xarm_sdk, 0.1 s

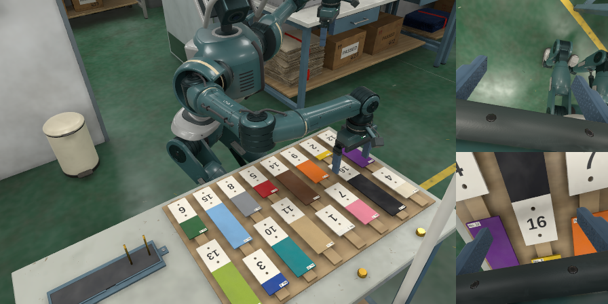R 514 -151 861, 0 0 -100, -51 -86 0, 110. L 273 359 1014, 1 1 -100, 1 -100 -1, 110. Base. Camera 609 -1002 1570, -40 66 -63, 88 48 -6
right.set_servo_cartesian([513.9, -151.2, 861.1, -179.8, 0.0, -30.5])
right.set_gripper_position(850)
left.set_servo_cartesian([273.4, 359.2, 1013.9, -179.6, -0.3, 0.5])
left.set_gripper_position(850)
base.move(0.0, 0.0, 0.0)

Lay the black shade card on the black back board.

right.set_servo_cartesian([513.9, -151.2, 857.1, -179.8, 0.0, -30.5])
right.set_gripper_position(541)
